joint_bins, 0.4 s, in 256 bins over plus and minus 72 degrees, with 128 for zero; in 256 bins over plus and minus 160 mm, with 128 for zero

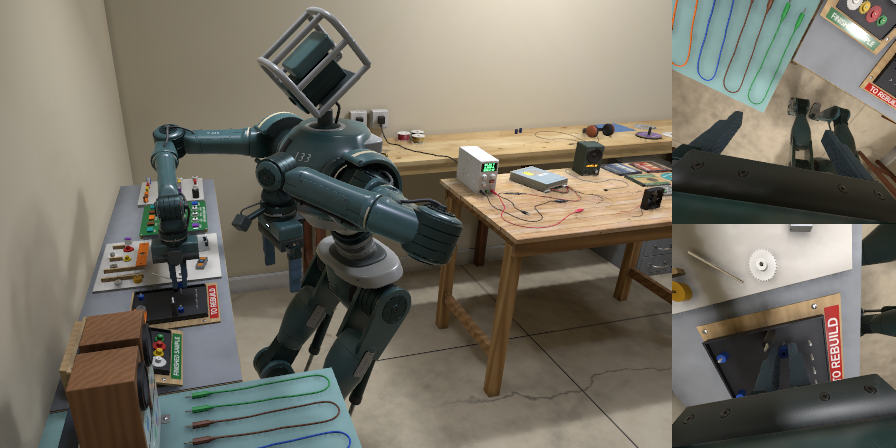R joints 93 29 -107 107 -93 74 3, 409 -87 49, 0 0 -100, -97 26 0, 13. L joints 124 79 -101 136 -68 101 -121, 283 289 232, 0 0 -100, 0 -100 0, 110. Torso joints 378. Base. Camera 647 1144 755, -45 -79 -41, -87 49 0

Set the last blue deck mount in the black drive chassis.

127 128 127 127 127 127 128 22 128 128 128 128 128 128 128 255 128 128 128 128
